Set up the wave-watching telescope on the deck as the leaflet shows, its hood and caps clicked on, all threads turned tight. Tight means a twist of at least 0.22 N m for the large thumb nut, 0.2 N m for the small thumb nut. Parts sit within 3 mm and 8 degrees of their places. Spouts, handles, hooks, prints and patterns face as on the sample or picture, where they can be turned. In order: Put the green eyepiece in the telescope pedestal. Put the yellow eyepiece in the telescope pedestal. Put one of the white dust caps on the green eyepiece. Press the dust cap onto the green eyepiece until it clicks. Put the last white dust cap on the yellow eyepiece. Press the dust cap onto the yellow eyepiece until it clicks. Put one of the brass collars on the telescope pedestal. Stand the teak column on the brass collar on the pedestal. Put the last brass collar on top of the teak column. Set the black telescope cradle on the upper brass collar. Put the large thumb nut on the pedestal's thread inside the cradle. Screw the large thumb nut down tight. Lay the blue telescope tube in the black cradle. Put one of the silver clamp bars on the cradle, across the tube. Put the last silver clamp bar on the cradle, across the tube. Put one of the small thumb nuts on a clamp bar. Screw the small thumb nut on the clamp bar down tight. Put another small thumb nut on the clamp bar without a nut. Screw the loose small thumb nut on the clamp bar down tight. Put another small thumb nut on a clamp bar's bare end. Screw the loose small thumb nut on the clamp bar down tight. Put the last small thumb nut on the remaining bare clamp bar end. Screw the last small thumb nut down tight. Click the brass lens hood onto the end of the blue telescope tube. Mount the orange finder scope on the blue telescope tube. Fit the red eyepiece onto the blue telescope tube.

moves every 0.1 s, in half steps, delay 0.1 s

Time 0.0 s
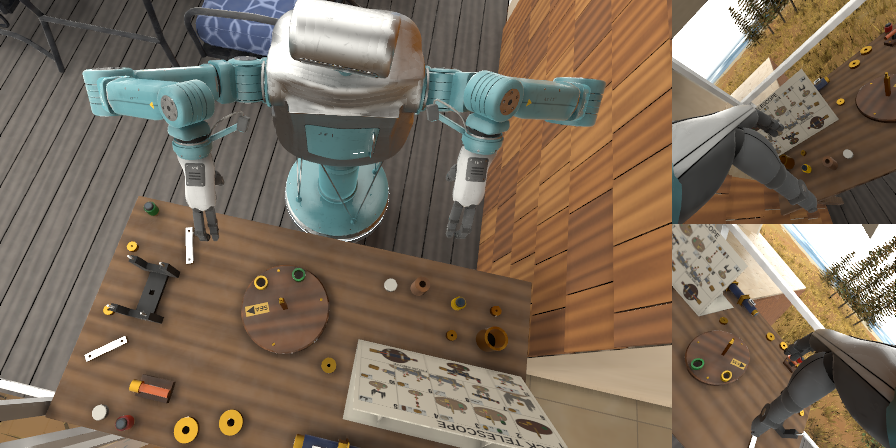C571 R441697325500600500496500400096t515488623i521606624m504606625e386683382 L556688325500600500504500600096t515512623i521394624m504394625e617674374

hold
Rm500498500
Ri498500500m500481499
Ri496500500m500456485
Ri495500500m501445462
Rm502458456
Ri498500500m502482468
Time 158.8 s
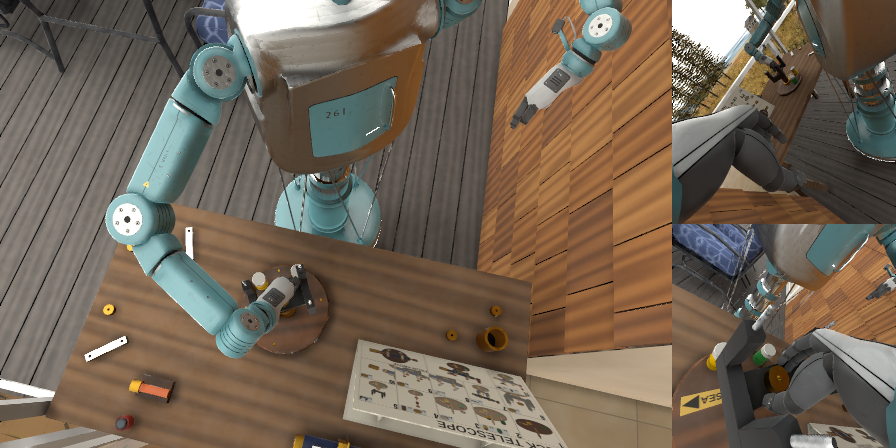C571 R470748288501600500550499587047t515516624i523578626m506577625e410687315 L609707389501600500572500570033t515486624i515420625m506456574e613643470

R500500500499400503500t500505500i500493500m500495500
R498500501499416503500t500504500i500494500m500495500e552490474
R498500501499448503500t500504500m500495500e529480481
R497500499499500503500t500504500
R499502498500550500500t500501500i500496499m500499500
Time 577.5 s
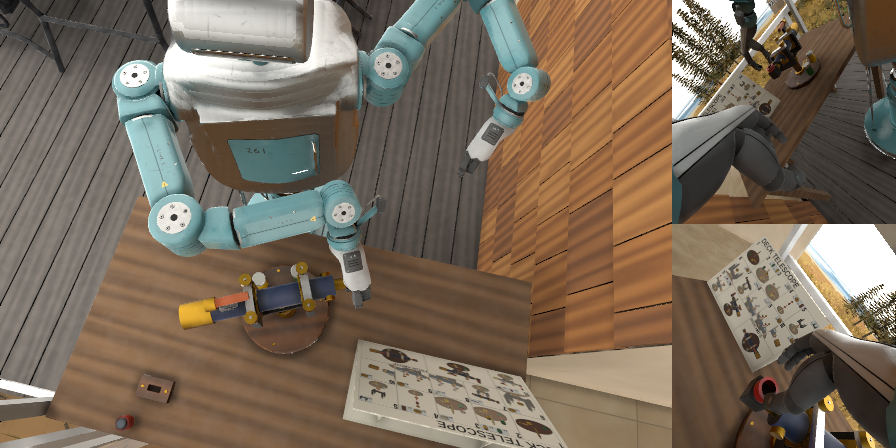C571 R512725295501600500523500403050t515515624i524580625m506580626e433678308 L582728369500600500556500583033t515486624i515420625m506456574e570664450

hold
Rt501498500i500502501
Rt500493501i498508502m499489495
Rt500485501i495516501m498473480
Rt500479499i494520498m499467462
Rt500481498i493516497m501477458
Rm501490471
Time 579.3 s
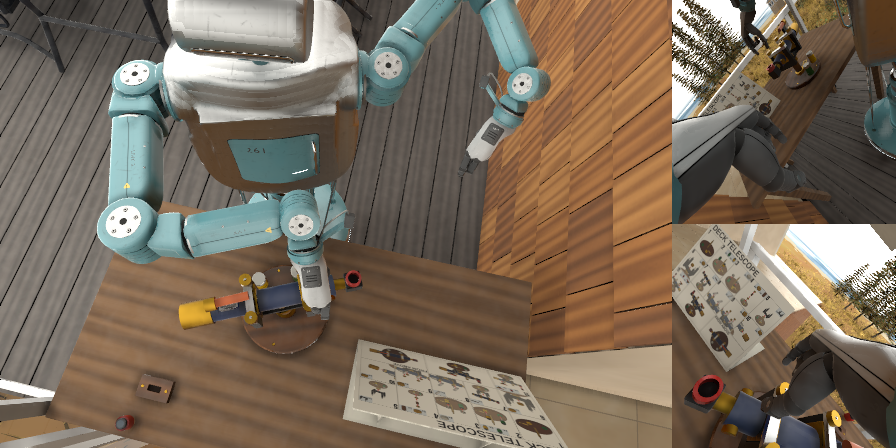C571 R492717284509600500507500400036t515512624i515583625m506544575e413674303 L582728369500600500556500583033t515486624i515420625m506456574e570665450

R396496444500518491500t501500500e398504507
R398502443500518491500t501508499i501490499m501500498
R396510444500520491500t500501500i500498500m501500500
R398514445498520490500t500509499i500491499m500500499
R398520445498520490500t499498500i499503500m500500501
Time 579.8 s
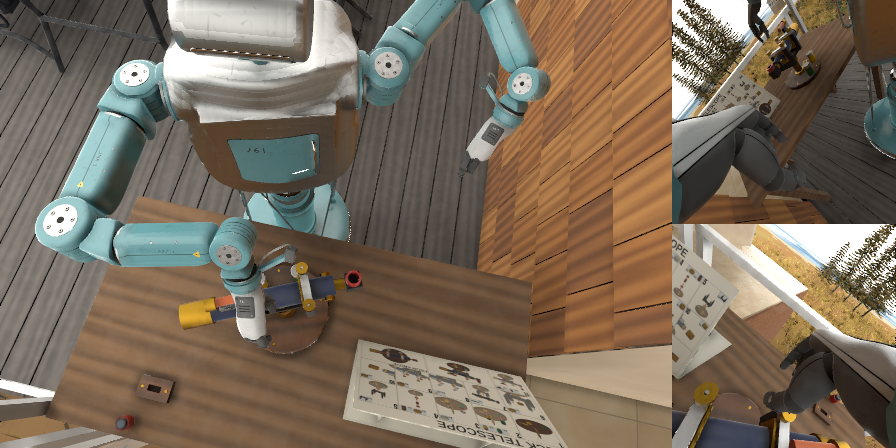C571 R468716270517598499492500400026t516518624i516575625m506544574e387676305 L582728369500600500556500583033t515486624i515420625m506456574e570664450

R399524447499518492500
R399528447499518492500i500505501e428516535
R399530447496518491500e435514536
R400536448496520491500e441518535
R402540448496520491500
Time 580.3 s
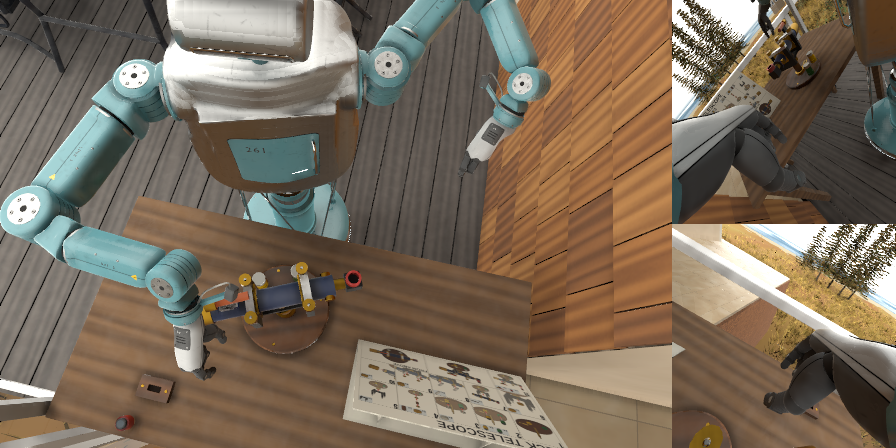C571 R440722255526596493473500404028t515517624i515577625m506544575e367681313 L582728369500600500556500583033t515486624i515420625m506456574e570664450

R405542449498518490500
R405542449496518491500
R405546450494520492500
R405550450494520492500
R408554451494518492500e482516519
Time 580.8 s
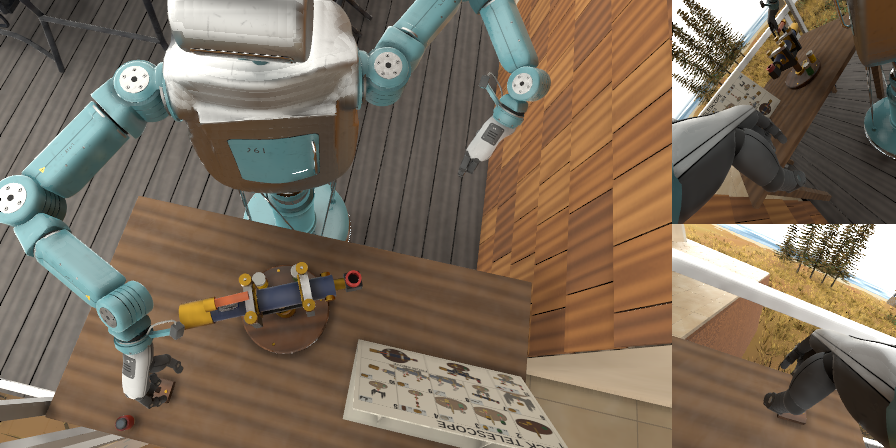C571 R415733241532594485457500410029t515517624i515577626m506544575e357688321 L582728369500600500556500583033t515486624i515420625m506456574e570664450

R409556453494518492500
R411558454494520492500
R411560454494520492500
R416564454494520492500
R422566458492520493500
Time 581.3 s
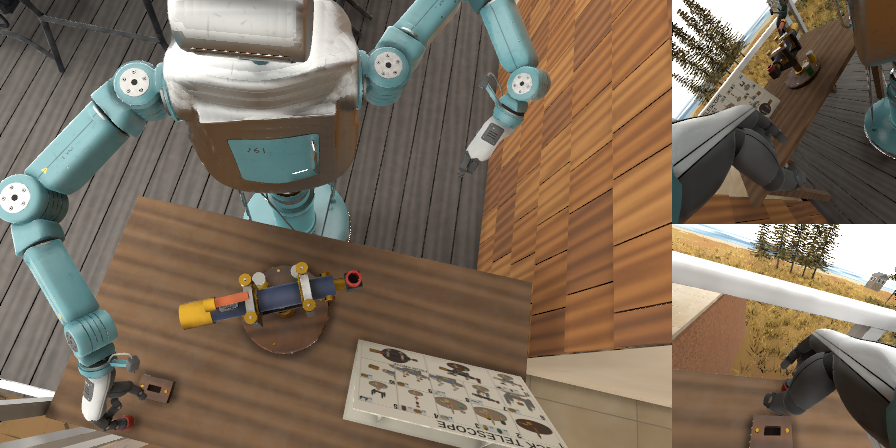C571 R392747228536590475443500418029t515517624i515577626m506544575e354693324 L582728369500600500556500583033t515486624i515420625m506456574e570664450

R440558468493516494500
R466546482496512495500
R486530493497508497500
hold
hold
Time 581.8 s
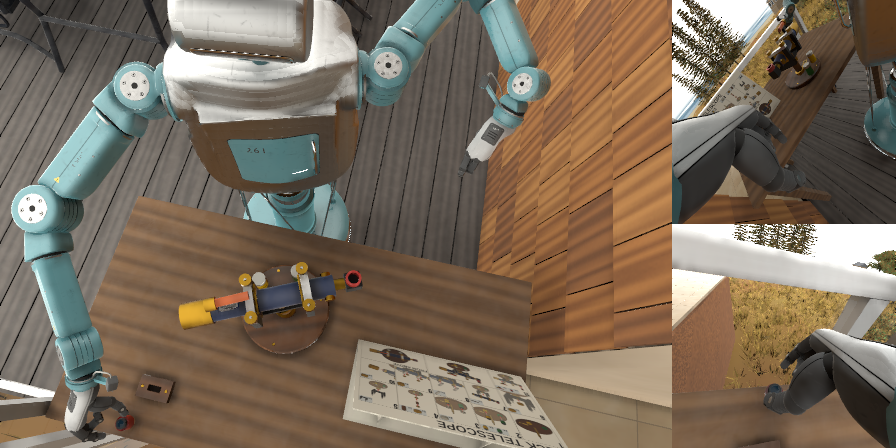C571 R379761221537587467433500426029t515517624i515577626m506544575e358700323 L582728369500600500556500583033t515486624i515420625m506456574e570664450

hold
hold
hold
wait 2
R501518497e506500495
R501534497
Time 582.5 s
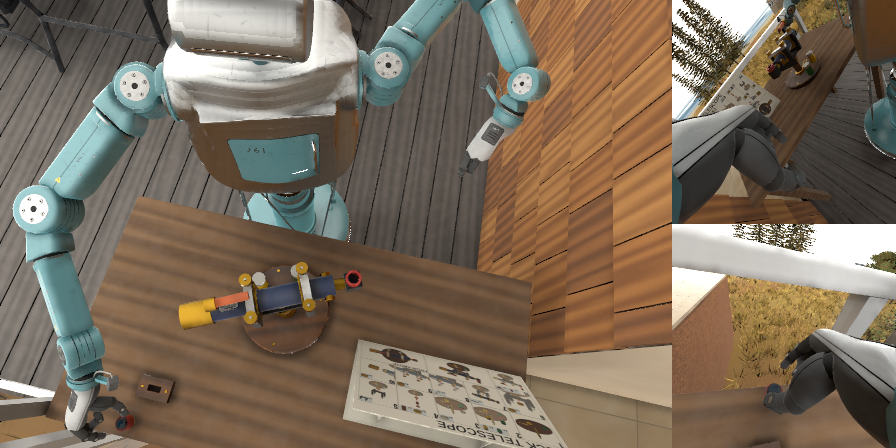C571 R379761221537587466433500426029t515517624i515577626m506544575e358700323 L582728369500600500556500583033t515486624i515420625m506456574e570664450

R502546499
R500550500t500503500i500497500
R500544500t500509500i500491500
R500536500t500512500i500487500
R502522499t500508501i500492500
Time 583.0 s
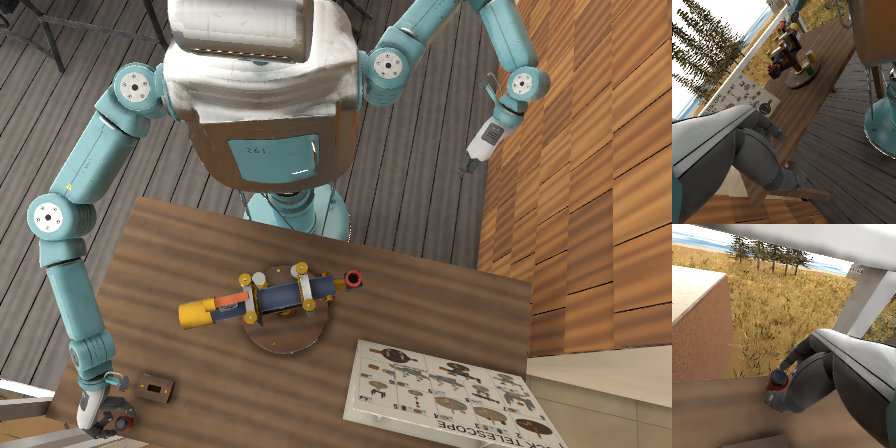C571 R379772220537587466433500426021t515522624i515572626m506544575e362705322 L582728369500600500556500583033t515486624i515420625m506456574e570664450

R500510500t500503500i500496499m500500499
Rt501507498i501492497m500500497
Rt501512496i502488496
Rm500500497
Rt501513497i502488497m500500497
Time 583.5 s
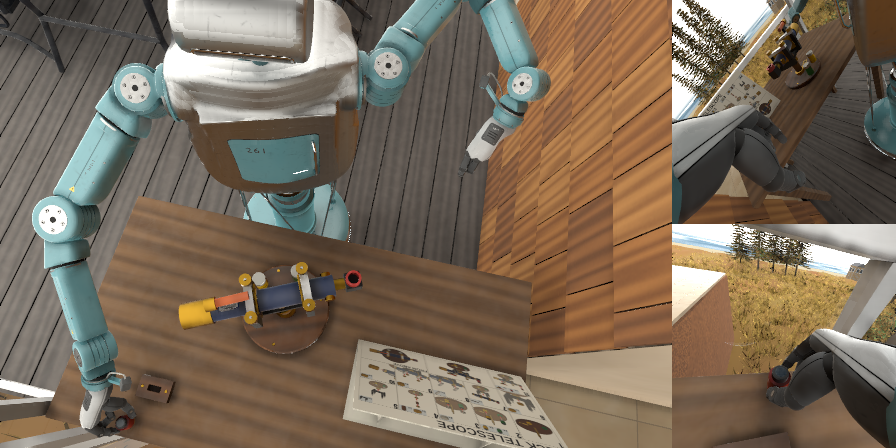C571 R379774220537587466433500426015t515526624i516567625m507544572e364706321 L582728369500600500556500583033t515486624i515420625m506456574e570664450

Ri501488497m500500497
R500488500m500500497
R500468500m500500497
R511456495500496500500
R529462491500492500500m500500497
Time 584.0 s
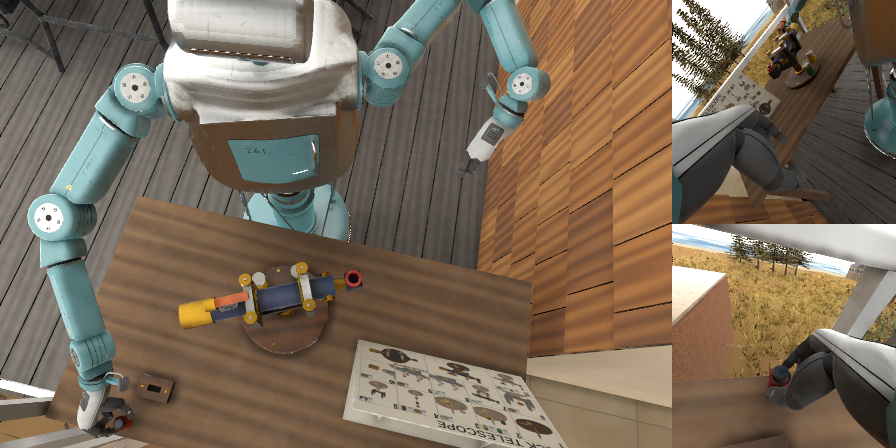C571 R379770220537587466433500426015t515526624i515567625m507544567e362705322 L582728369500600500556500583033t515486624i515420625m506456574e570664450

R559466489500488500500
R583464495500486500500m500500497e512484483
R602460502499486498500e513482485
R604458512500486500500
R604456521502486499500m500501499
